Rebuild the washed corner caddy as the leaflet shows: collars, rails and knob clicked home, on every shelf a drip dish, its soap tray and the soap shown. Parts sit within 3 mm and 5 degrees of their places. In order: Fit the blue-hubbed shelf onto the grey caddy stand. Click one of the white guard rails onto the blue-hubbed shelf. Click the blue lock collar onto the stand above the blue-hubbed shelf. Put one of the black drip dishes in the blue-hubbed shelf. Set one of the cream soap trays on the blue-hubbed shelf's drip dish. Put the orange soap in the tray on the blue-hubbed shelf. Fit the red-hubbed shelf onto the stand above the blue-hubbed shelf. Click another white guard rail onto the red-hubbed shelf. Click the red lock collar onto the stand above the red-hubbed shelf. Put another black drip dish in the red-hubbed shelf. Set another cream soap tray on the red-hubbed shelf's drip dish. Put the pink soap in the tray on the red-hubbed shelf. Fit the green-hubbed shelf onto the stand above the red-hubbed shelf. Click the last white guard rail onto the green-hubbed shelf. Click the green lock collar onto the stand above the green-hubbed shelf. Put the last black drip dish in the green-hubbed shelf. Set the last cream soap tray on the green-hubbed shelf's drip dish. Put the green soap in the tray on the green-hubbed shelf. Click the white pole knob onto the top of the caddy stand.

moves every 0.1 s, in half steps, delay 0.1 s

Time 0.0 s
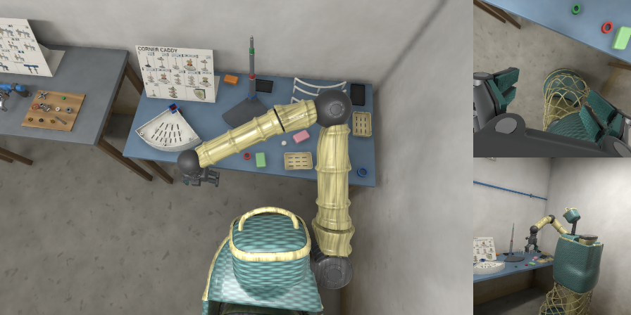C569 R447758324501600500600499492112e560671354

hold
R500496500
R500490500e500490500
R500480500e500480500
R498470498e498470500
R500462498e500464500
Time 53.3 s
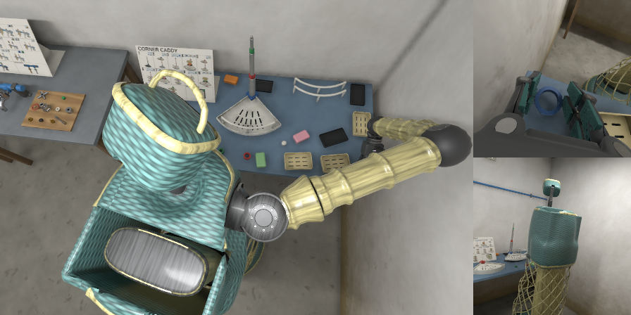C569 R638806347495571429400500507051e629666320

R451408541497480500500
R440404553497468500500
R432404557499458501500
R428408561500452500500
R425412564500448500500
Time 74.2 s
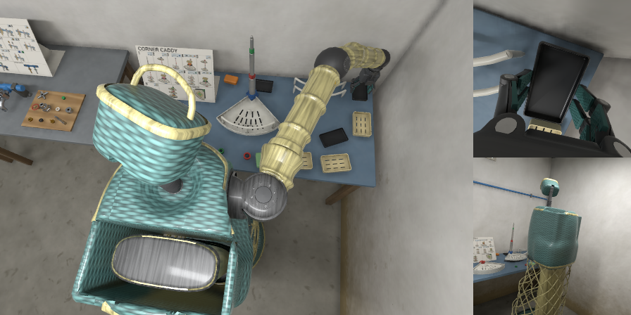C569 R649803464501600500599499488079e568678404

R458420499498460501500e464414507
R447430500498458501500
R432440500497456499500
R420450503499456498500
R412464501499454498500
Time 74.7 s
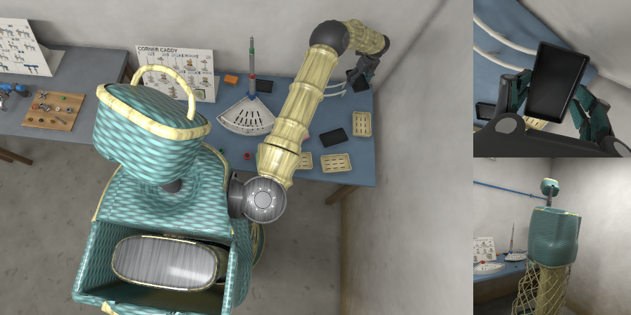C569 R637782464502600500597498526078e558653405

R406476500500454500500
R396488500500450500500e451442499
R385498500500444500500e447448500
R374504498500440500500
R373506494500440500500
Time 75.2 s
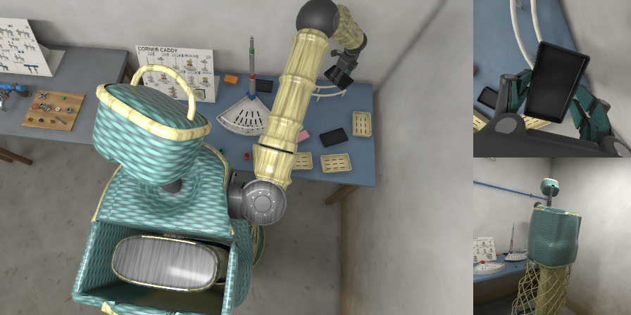C569 R610777464503600502574497567079e545635404

R372506489502440499500
R372508485502440499500e463456489
R373508479501446502500e463462491
R374508474501456502500
R376508466501474502500
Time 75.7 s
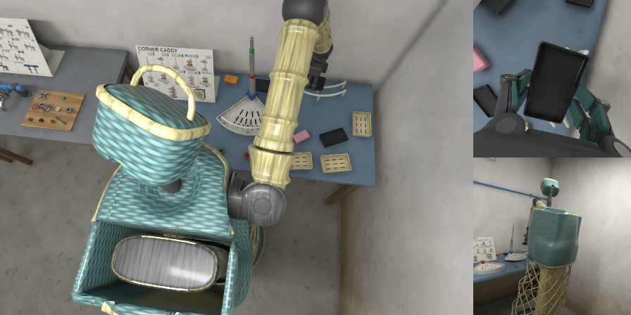C569 R575779460503600505527495596079e534622402

R379508461500490500500
R382508454
R383508451e433478497
R384510446e435482496
R387510443e438484494
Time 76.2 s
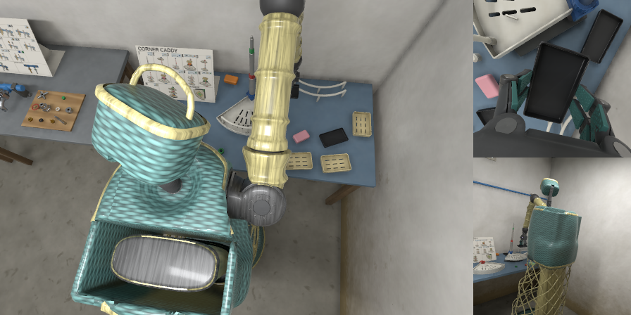C569 R542782449502600506515494599079e518615400

R389510442e441486494
R388514441e439490495
R393518442e441498499
R402522448e445506501
R422526459e460514505
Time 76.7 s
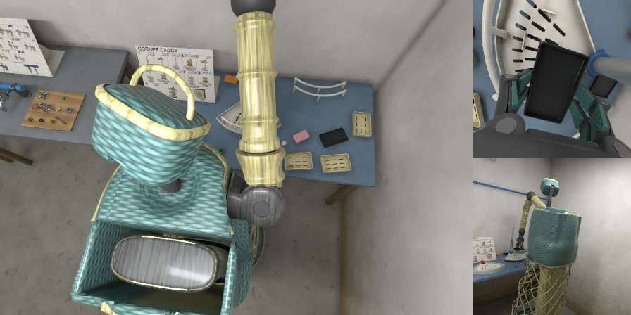C569 R512786433503600506515494599079e500612399

R441532470e473522511
R463538484e491530518
R484542494e503538522
R496536501e511534519
R500528500e510526515
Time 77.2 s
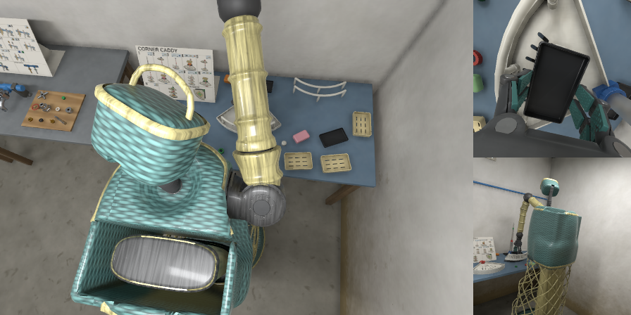C569 R497795426502600505515494599079e493618403

R500516500e506514508
Re502508503
R500500500
hold
R502500499
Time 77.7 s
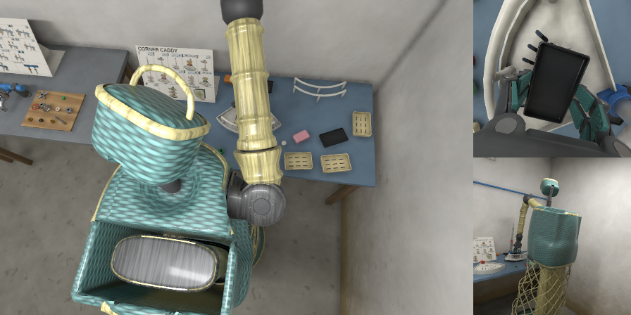C569 R497799426502600505515494599079e495622405

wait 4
R500500500
hold
hold
hold
R499502498
R496506498
R496514498
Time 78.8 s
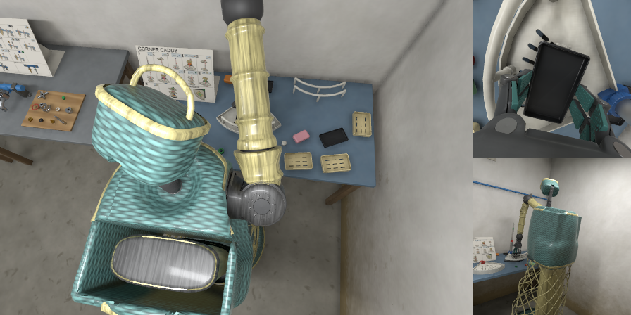C569 R497800426502600505515494599079e495623405

R499520498
R500520500
R501516502
R501508502
R500504500
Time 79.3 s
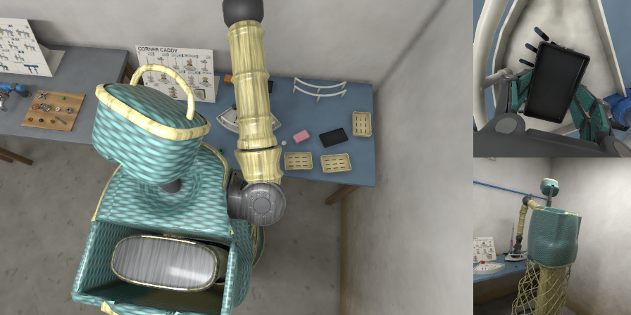C569 R497804426502600505515495599079e495627407

hold
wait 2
R499502498
R499502498500498500513
R500502500
hold
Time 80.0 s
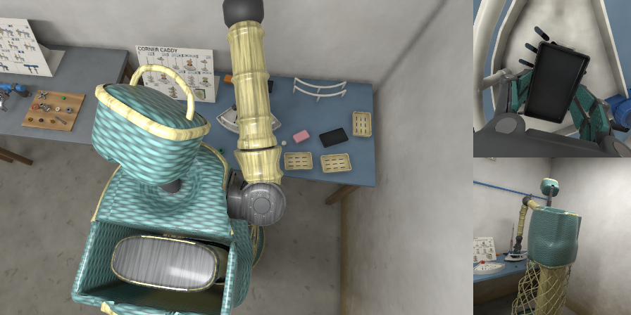C569 R497805426502600505514494599079e495628407

hold
R499496498
R499478498
R499456498
R501432497
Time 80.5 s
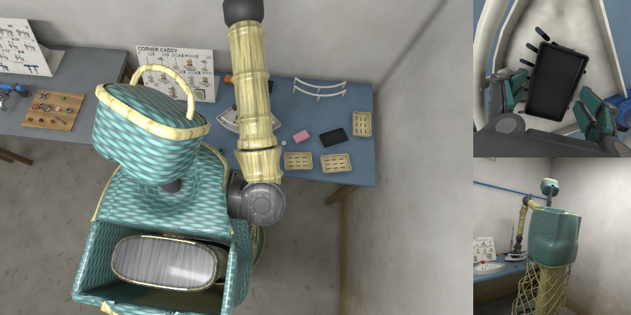C569 R497803426502600505514495599092e495626407

R503420493500500500513
R511422491
R518432488
R529446485
R541460482
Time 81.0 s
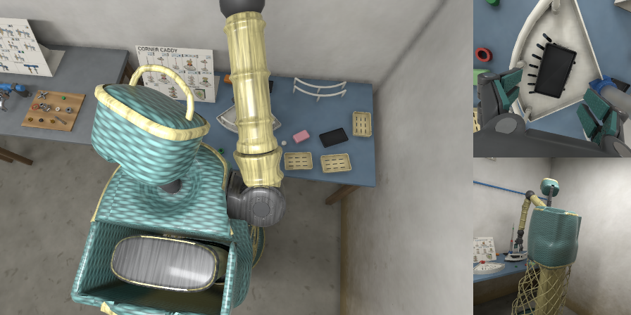C569 R499784424502600506514494599105e495608396

R555474478
R566484473498500501500
R574496467
R580506465500502500500
R571512466500506500500
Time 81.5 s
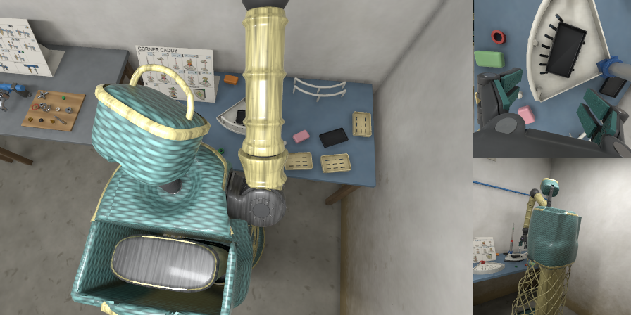C569 R515777417501600505514495599105e511601391

R560512464499512498500
R546508469499524498500
R534506472497540499500
R530506473497552499500
R528508474497560499500
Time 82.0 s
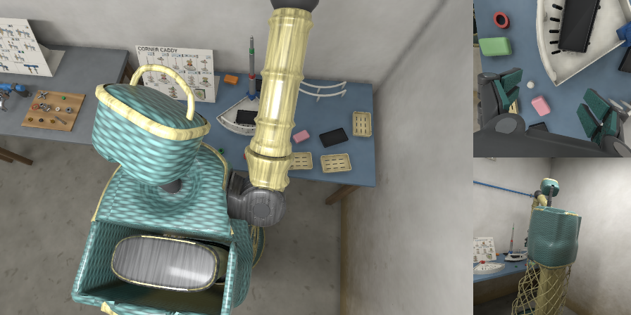C569 R531780408502600504533495594105e526603391

R527506472498562501500
R524506472498562501500
R520506469498562501500
R518506469498562501500
R518506469498562501500
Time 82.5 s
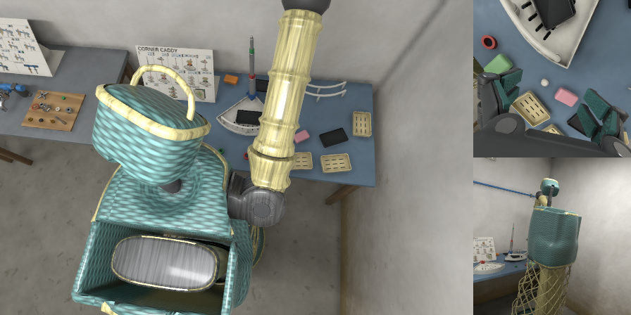C569 R538782400503600501580497560105e533604390

R519506468498562501500
R518506466498562501500e555504485
R514504464500562500500e566506480
R513506462500566500500e573508475
R511506463501564502500e576510470
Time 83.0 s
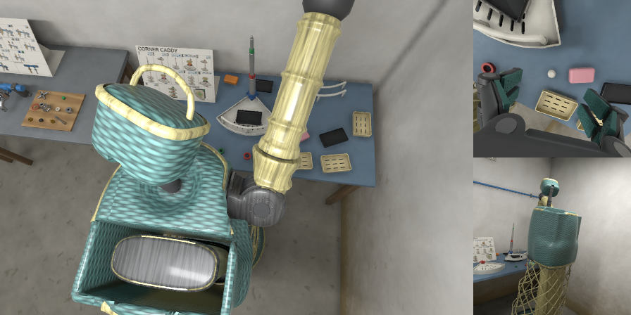C569 R543783391502600500600498505105e546605387

R510506464499562503500e583512466
R510504464500562500500e595518458
R510506462500562500500e604524450
R510508462500562500500e610532441
R510508464500562500500e611540432
